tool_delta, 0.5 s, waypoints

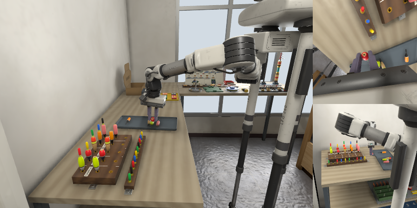R -25 351 816, -5 100 8, -95 -7 31, 21. Base. Camera 457, -1 32 95, 100 2 0

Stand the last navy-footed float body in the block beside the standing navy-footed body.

R667539477495568525496 B500500500
